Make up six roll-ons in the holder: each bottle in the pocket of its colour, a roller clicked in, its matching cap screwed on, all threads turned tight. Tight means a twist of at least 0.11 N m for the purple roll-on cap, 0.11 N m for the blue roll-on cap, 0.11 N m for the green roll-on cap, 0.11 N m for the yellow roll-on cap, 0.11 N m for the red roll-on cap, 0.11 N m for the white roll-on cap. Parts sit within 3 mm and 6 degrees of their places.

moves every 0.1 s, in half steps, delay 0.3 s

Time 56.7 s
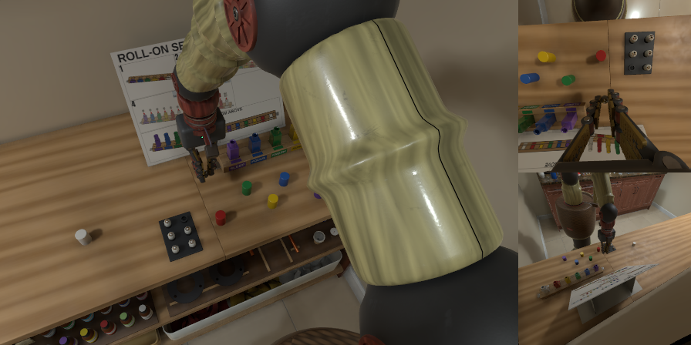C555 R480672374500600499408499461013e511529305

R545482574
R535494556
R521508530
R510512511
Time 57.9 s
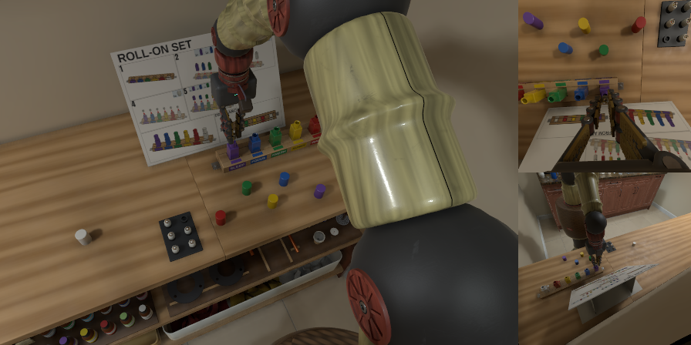C555 R495669398500600499408500461013e519535317

R500514498
R500512498
R501512496
R501514496
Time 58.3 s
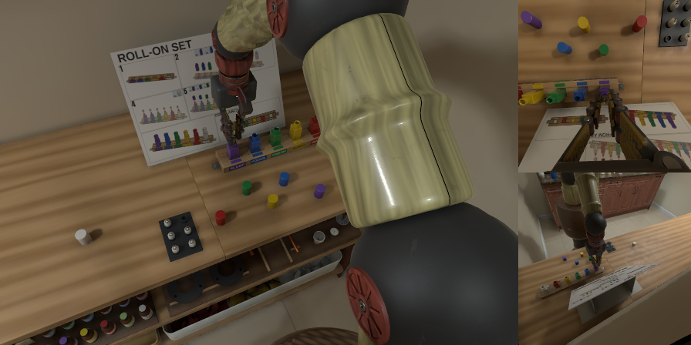C555 R495671398500600499408500461013e519536318

R503512497
R503514497
hold
hold
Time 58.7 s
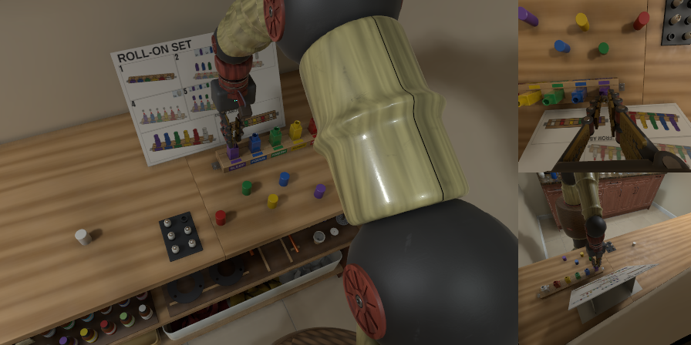C555 R494673399500600499408500461013e518538319

R503504497
R503498495
R503492495
R503488495
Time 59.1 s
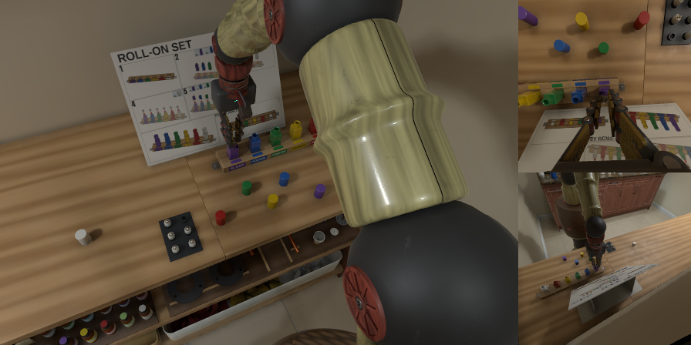C555 R494673399500600499408500461013e518539320

R501488496
R501490496
hold
hold
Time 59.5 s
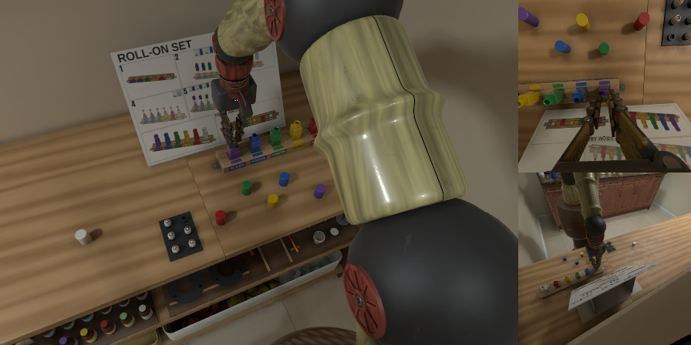C555 R495673399500600499408500461013e518538319

R500500498
R501504496500500500514
hold
hold
